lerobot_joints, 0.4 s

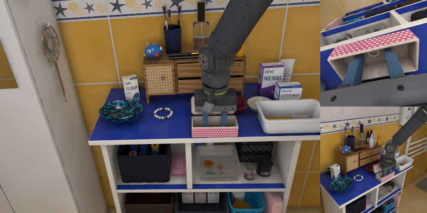R joints 15 50 95 -3 32 33, 516 -143 18, 3 -4 -100, 72 69 0, 38. Camera 85 395 518, 67 -53 -52, -66 -75 -8
{"j1.pos": 15.4, "j2.pos": 50.0, "j3.pos": 95.1, "j4.pos": -3.2, "j5.pos": 32.4, "j6.pos": 33.4, "grip.pos": 34}

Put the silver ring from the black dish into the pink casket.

{"j1.pos": 15.0, "j2.pos": 42.0, "j3.pos": 96.5, "j4.pos": -2.7, "j5.pos": 39.0, "j6.pos": 33.2, "grip.pos": 34}
